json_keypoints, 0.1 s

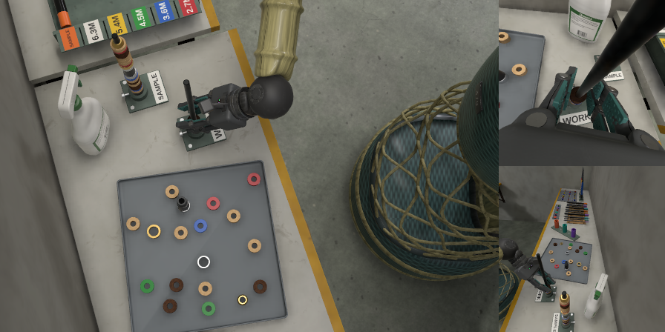R 769 39 101, 71 1 -71, 0 -100 -1, 29. Camera 642 452 1371, -1 -24 -97, -100 -8 2
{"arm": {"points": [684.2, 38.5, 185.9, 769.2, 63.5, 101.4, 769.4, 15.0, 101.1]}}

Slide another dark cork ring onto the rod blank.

{"arm": {"points": [685.6, 38.2, 180.1, 770.4, 49.3, 95.2, 770.4, 28.9, 95.0]}}
